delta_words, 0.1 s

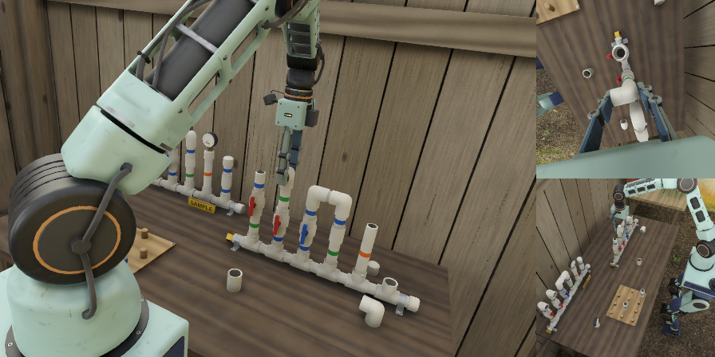R 85 300 797, 1 100 0, 42 -1 91, 51. Base. Camera 564, 5 37 93, 99 -12 0

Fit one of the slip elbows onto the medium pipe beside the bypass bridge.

R up 1 tipaway 0 open 14
